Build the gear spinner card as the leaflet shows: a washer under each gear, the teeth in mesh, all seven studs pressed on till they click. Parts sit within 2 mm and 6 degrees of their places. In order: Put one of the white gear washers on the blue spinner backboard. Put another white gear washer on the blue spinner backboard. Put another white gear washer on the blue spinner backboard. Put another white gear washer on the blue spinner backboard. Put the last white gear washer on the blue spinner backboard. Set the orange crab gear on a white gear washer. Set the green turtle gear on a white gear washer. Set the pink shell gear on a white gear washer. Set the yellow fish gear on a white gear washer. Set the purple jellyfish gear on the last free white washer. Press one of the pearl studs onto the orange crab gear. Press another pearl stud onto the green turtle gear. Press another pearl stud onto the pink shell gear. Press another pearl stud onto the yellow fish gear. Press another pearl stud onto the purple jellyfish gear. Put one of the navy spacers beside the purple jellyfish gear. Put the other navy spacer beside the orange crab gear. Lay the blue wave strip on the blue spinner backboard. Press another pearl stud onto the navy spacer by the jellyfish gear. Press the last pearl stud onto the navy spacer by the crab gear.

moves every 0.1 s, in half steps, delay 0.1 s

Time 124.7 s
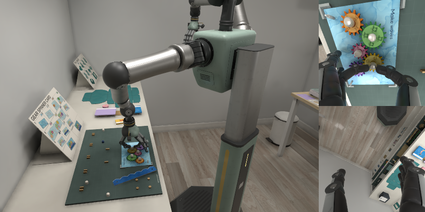C525 R570564683501600499427500431126t500425645i523574647m500574647r477574647e623490630 L468676493507600500400507501017t500520629i523421644m500485630r477421645e466557435

L459486541t500502500i500484490r500485491
L445492558499502501500i500489492r500488491
L436496568i500493494r500491492
L431498573500500500500i500492493r500493494
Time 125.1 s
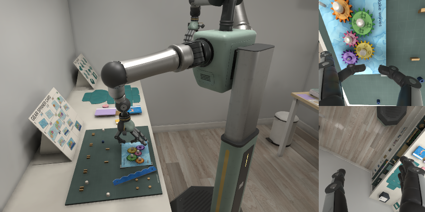C525 R570564683501600499427500431126t500425645i523574647m500574647r477574647e623490630 L460673501507600500400507502027t500523629i523405635m500479630r477405635e462559441

L430498574e467512577
L431498573i500496496e470508579
L430498571i500497497
L430500571i500497497
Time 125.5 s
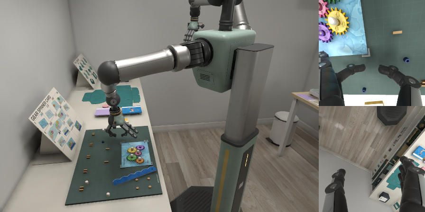C525 R570564684501600499427500431126t500425645i523574647m500574647r477574647e623490630 L443673519508600500400508502027t500523629i523400632m500479630r477397629e454562461

L430498574
L430498574
L433500571
L440504561
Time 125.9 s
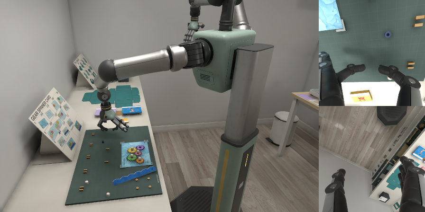C525 R570564684501600500427500431126t500425645i523574647m500574647r477574647e623490630 L429673533508600500400508502027t500523629i523400632m500479630r477397629e452565475

L447508554500500503500
L465514536
L479516521
L493510507
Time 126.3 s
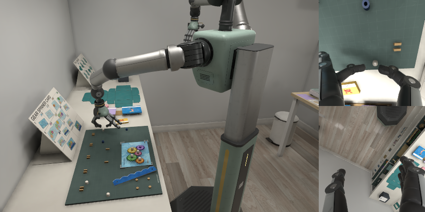C525 R570564684501600499427500431126t500425645i523574647m500574647r477574647e623490630 L417676545507600500400507502027t500523629i523400632m500479630r477397629e452568493

hold
hold
hold
hold
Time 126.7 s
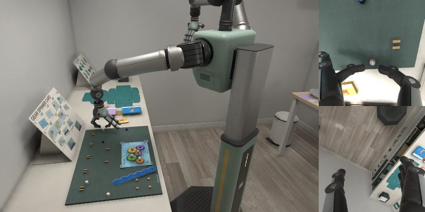C525 R570564683501600499427500431126t500425645i523574647m500574647r477574647e623490630 L416677546507600500400507502027t500523629i523400632m500479630r477397629e453569495

hold
hold
L501498496
hold
hold
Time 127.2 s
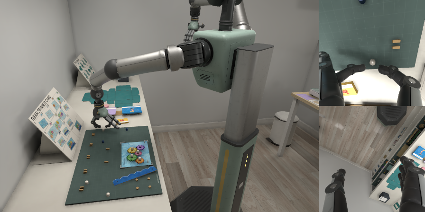C525 R570564684501600499427500431126t500425645i523574647m500574647r477574647e623490630 L416677545507600500400507502027t500523629i523400632m500479630r477397629e453569495

hold
L503510500t500496500i500497497m500503500
L504520501t500495500m500504500
L504520501m500504500
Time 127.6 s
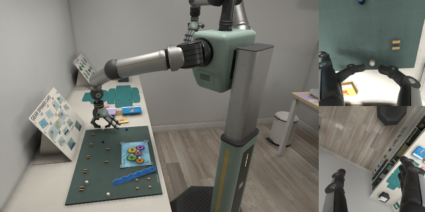C525 R570564684501600499427500431126t500425645i523574647m500574647r477574647e623490630 L416678545507600500400507502026t500522629i523400632m500479630r477397629e453570496

L501514499t500496500m500504500
L501508499m500504500
Lt500497500m500504500
Lt500497500m500504501
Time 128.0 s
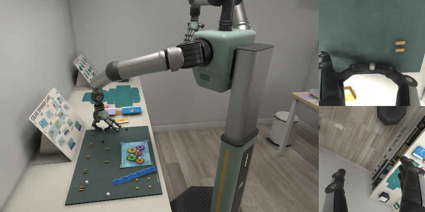C525 R570564684501600499427500431126t500425645i523574647m500574647r477574647e623490630 L416682546507600500400507502015t500517629i523401632m500485630r477397629e454572497

Lt500496500m500504501
Lt500496500m500505500
Lt500499498i500497497m500504497r500501501
L501496499t500498497i500499499m500505496r500503503
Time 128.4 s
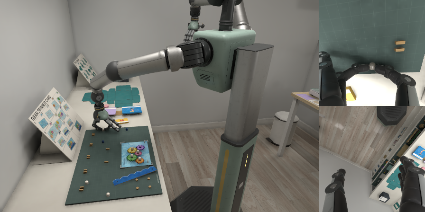C525 R570564684501600499427500431126t500425645i523574647m500574647r477574647e623490630 L416682546507600500400507502010t500515630i523401632m500488631r477398629e453572497

L503484497t500496497m500507496r500505504
L507468496i500499499m500505498r500504503
L518450487i500499499e487466470
L535440473r500503502
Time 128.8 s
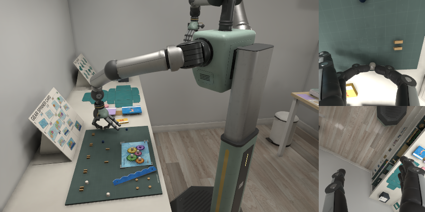C525 R570564684501600499427500431126t500425645i523574647m500574647r477574647e623490630 L418676545507600500400507502009t500515629i523403634m500489630r477402633e452567493

L559452454
L579474440
L590490431
L590496431
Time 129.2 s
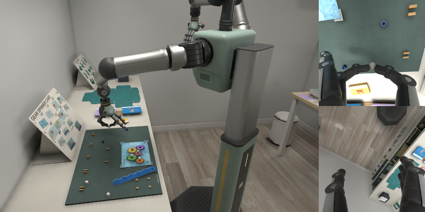C525 R570564683501600499427500431126t500425645i523574647m500574647r477574647e623490630 L431669535506600500400506502009t500515629i523404635m500489630r477405635e451563477

L589498433
L590500434
L590498434
L591498433
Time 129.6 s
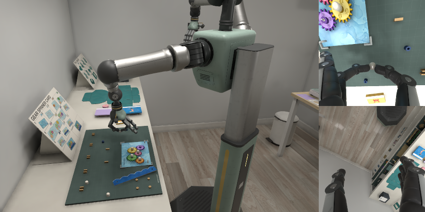C525 R570564684501600499427500431126t500425645i523574647m500574647r477574647e623490630 L452669519506600500400506502009t500515629i523404635m500489630r477405635e456561455

L590498431
L590500431
L583500438
L572502447
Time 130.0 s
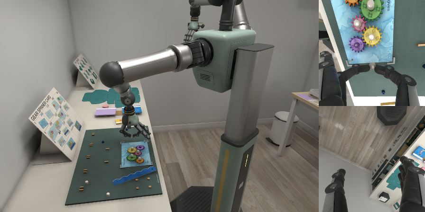C525 R570564683501600499427500431126t500425645i523574647m500574647r477574647e623490630 L471669504506600499400506502009t500515629i523404635m500489630r477405635e462559442

L551506463501500499500
L535508473
L518506487
L507504496
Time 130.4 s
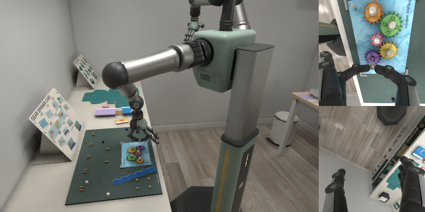C525 R570564683501600499427500431126t500425645i523574647m500574647r477574647e623490630 L479671498507600500400507502009t500515629i523404635m500489630r477405635e465558437

hold
hold
hold
L500512497500500503500
L499526499500500506500
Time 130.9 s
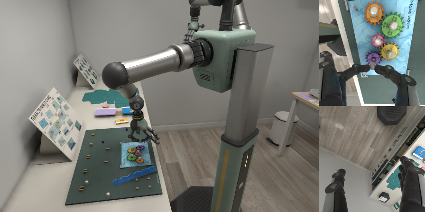C525 R570564684501600499427500431126t500425645i523574647m500574647r477574647e623490630 L479671498507600500400507502009t500515629i523404635m500489630r477405635e465558437

L500522500
L501512499500500503500
L501508499
L501506499
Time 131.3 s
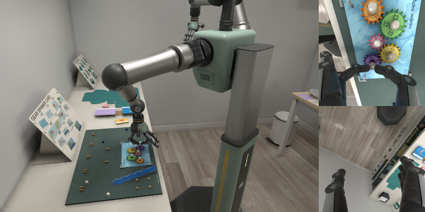C525 R570564684501600499427500431126t500425645i523574647m500574647r477574647e623490630 L479676498504600500400504502009t500515629i523404635m500489630r477405635e464560439

hold
L501500499
hold
hold
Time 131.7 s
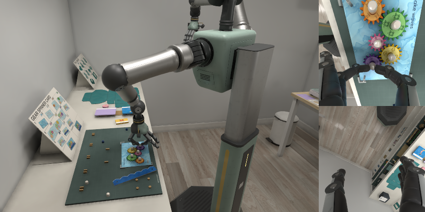C525 R570564684501600499427500431126t500425645i523574647m500574647r477574647e623490630 L478677498504600500400504502009t500515629i523404635m500489630r477405635e464561439

L503504500
L503510500
L501512499e493502513
L501512499
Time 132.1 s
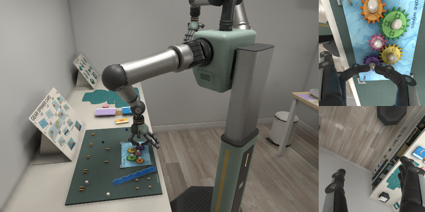C525 R570564684501600499427500431126t500425645i523574647m500574647r477574647e623490630 L479678498504600500400504502009t500515628i523404635m500488630r477405635e463561440

L501512499
Lt500497501i500498498m500506499
hold
hold
L503502497t500499500i500498498m500503499
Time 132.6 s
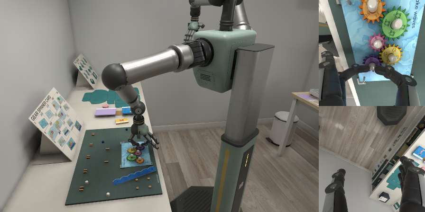C525 R570564684501600499427500431126t500425645i523574647m500574647r477574647e622490630 L478678498503600500400503502009t500515627i523406636m500488629r477405635e463561440

L503498497t500500499i500498499m500501500
L501498499t500501499m500499499
Lm500499500
Lt500502500m500498500
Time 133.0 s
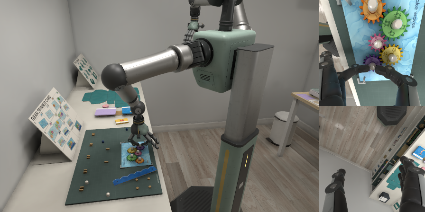C525 R569564684501600499427500431126t500425645i523574647m500574647r477574647e623490630 L478678498504600500400504502011t500516627i523405636m500488629r477405635e463561440

L503496500
L501486501t500505500m500494500r500499500
L497476509t500506501i500496497m500494501r500496497
L485478533i500495496m500494501r500495496
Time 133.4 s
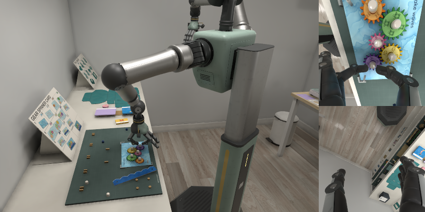C525 R570564683501600499427500431126t500425645i523574647m500574647r477574647e623490630 L478675499504600500400504502019t500519627i523404635m500483629r477402633e463560439

L471486558i500495495r500496497
L460494578499500499500t500502501i500496497
L456498591i500497497
L456498594r500498498
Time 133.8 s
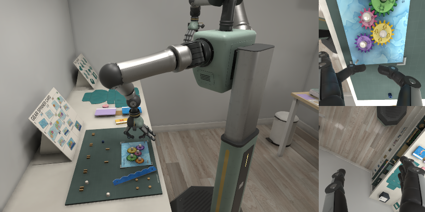C525 R570564684501600499427500431126t500425645i523574647m500574647r477574647e622490630 L471674512504600500400504502025t500522628i523400632m500480630r477399631e459562448

L454498595501500499500e474514589
L453498594r500499499e478508591
L453498591
L460502581500500500500
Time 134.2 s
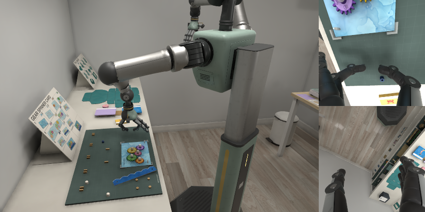C525 R570564684501600499427500431126t500425645i523574647m500574647r477574647e623490630 L459674535506600500400506502026t500523629i523397629m500480630r477398630e452566471

L465508572
L474512553
L483512531
L494508511
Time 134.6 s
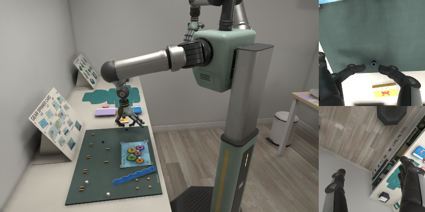C525 R570564684501600499427500431126t500425645i523574647m500574647r477574647e623490630 L453676548506600500400506502026t500523629i523397629m500480630r477398629e452568483

hold
hold
L501498499
L500500500t500498500m500501500
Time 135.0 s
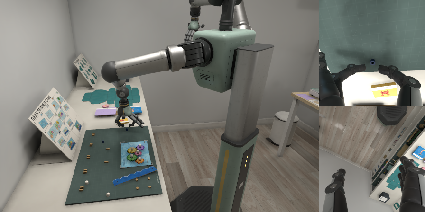C525 R570564683501600499427500431126t500425645i523574647m500574647r477574647e623490630 L453676548506600500400506501026t500523629i523397629m500480630r477398629e452569484

L501510501t500495500m500504500
L503518500
L503520497t500496500m500504500
L501516499t500497500m500504500
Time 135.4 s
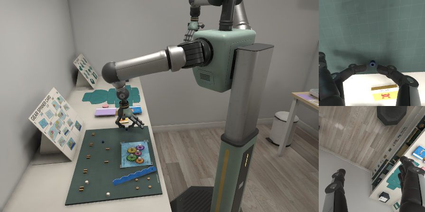C525 R570564684501600499427500431126t500425645i523574647m500574647r477574647e623490630 L453679548506600500400506502019t500519629i523397629m500483630r477398629e452570485

L501510499t500497500m500504500
Lt500497500m500504501
Lt500496500m500504501
Lt500496500m500505500
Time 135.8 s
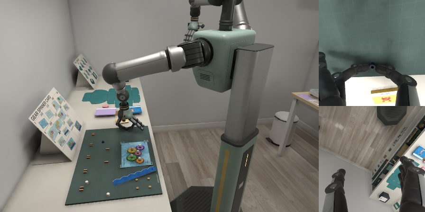C525 R570564684501600499427500431126t500425645i523574647m500574647r477574647e623490630 L453681548506600500400506502010t500515629i523397629m500488631r477398629e452571485

Lt500499500m500502500
Lt500499499i500502501m500503498r500501501
L501498499t500499498i500506505m500504497r500506505
L501486499t500497498m500505497
L504474496500502500500i500505504r500506505
L514462483500506500500i500506505r500506505
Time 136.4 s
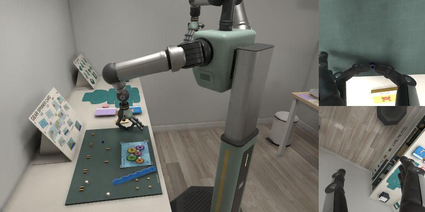C525 R570564684501600499427500431126t500425645i523574647m500574647r477574647e623490630 L453679548506600500400506502008t500515629i523402633m500489630r477403634e452570484

L527458467500510500500i500506505r500506504
L543468447500512500500i500507504r500503502e498478453
L559482432500512500500i500505503m500504499e502486443
L564492426500514500500i500503502r500503502e507492442
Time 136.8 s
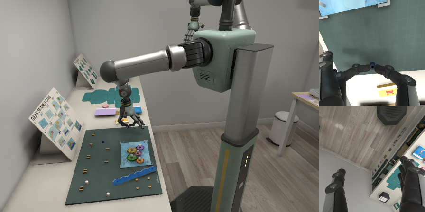C525 R570564684501600499427500431126t500425645i523574647m500574647r477574647e623490630 L460672540505600499401505509008t500515629i523410639m500489630r477408638e452566473

L566498424499514499500i500502502e508494443
L566500424499514499500e511496443
L563500424499514499500e514498443
L556500434501512499500i500500499e515496453
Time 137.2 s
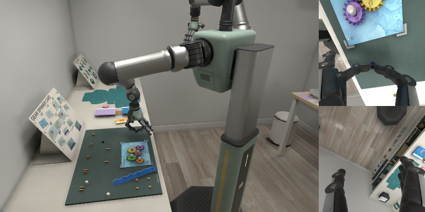C525 R570564684501600499427500431126t500425645i523574647m500574647r477574647e623490630 L474672523505600499402506520008t500515629i523412641m500489631r477411640e455565460

L549502444501510499500
L536506457499508499500
L525508471499506499500i500501500
L513506487500504500500
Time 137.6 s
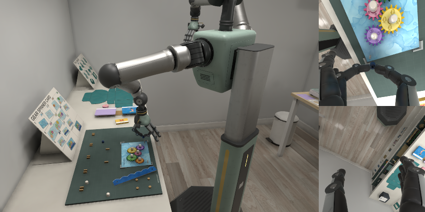C525 R570564683501600499427500431126t500425645i523574647m500574647r477574647e623490630 L483673513506600498404506526008t500515629i523413640m500489631r477411640e457564454

L504504496
hold
hold
L501498499
